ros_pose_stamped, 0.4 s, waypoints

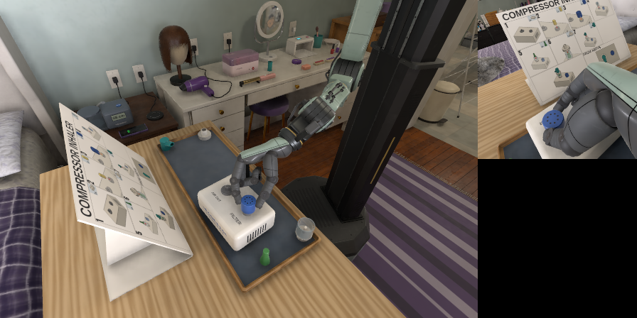R 564 443 114, 31 66 -68, 91 -42 0, 15, tips 20 33 148, 21 80 150, 8 54 76, -13 52 68. Camera 659 808 574, -14 -74 -66, -98 19 0
pose: {position: {x: 0.5637, y: 0.4428, z: 0.1144}, orientation: {x: -0.774, y: -0.492, z: -0.337, w: 0.213}}
gripper: {position: 0.0150}
thumb: {thumb_x: 0.0198, thumb_y: 0.0330, thumb_z: 0.1483}
index: {index_x: 0.0210, index_y: 0.0805, index_z: 0.1497}
middle: {middle_x: 0.0079, middle_y: 0.0538, middle_z: 0.0759}
ring: {ring_x: -0.0134, ring_y: 0.0515, ring_z: 0.0677}

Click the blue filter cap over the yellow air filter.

pose: {position: {x: 0.5640, y: 0.4427, z: 0.1043}, orientation: {x: -0.774, y: -0.492, z: -0.337, w: 0.213}}
gripper: {position: 0.0004}
thumb: {thumb_x: 0.0227, thumb_y: 0.0679, thumb_z: 0.1355}
index: {index_x: 0.0266, index_y: 0.0457, index_z: 0.1359}
middle: {middle_x: 0.0080, middle_y: 0.0537, middle_z: 0.0761}
ring: {ring_x: -0.0134, ring_y: 0.0507, ring_z: 0.0682}
